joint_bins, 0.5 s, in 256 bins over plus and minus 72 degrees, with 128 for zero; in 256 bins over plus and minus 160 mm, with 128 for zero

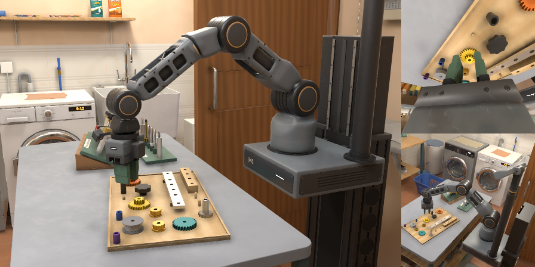R joints -8 47 78 0 56 54, 606 74 82, 0 0 -100, -73 -69 0, 27. Torso joints 537. Base. Camera 804 1060 439, -36 -90 -24, -93 38 0

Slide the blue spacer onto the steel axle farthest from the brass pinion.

116 150 94 127 140 146 72 128 128 128 128
